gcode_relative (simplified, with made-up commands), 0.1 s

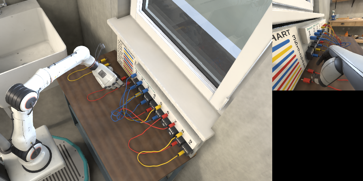R 691 92 67, 60 -1 -80, -2 -100 0, 24, tips 21 35 176, 21 98 178, 9 62 106, -14 57 94, -30 56 84. Base. Camera 226 -631 1248, 35 43 -83, 83 -56 7

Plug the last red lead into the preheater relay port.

G91 G1 X3.2 Y-1.2 Z-4.0 A0.0 B0.0 C0.0 S23.4
M100 (thumb) -0.1 1.1 0.0
